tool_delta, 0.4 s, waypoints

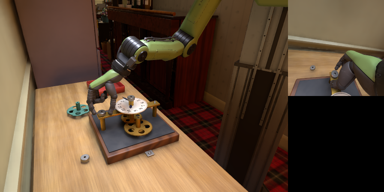R -134 323 540, -1 96 -27, -100 0 3, 23, tips 14 20 124, 16 72 126, 6 45 68, -10 40 62. Base. Camera 430, 0 44 90, 100 -1 0

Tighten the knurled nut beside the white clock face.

R502501500502489490497t501501500i500499500m500499505r500500504 B500500500
